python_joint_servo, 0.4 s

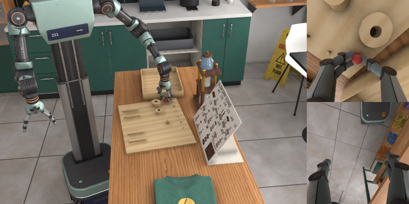R joints 10 8 104 8 -114 -88, 458 -274 236, 0 0 -100, 0 100 0, 126, tips 0 -75 146, 12 74 147, -12 74 147. L joints -25 44 78 49 -57 17, 252 528 35, 1 0 -100, -89 -45 -1, 16, tips 0 17 145, 12 -17 146, -12 -16 146. Torso joints 928. Base. Camera 1920 -254 1230, -77 32 -55, 41 91 -4
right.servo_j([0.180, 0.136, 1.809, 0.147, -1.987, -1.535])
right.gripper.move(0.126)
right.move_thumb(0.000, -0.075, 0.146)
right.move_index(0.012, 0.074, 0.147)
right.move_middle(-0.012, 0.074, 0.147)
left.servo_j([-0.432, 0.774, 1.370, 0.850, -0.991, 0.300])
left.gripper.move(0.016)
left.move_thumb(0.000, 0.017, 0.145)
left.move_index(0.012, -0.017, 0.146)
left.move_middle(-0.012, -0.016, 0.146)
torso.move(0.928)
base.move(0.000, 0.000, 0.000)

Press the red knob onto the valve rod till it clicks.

right.servo_j([0.181, 0.136, 1.808, 0.147, -1.987, -1.536])
left.servo_j([-0.478, 0.972, 1.544, 0.979, -1.069, 0.440])
left.gripper.move(0.001)
left.move_thumb(0.000, 0.006, 0.141)
left.move_index(0.012, -0.007, 0.143)
left.move_middle(-0.012, -0.008, 0.143)
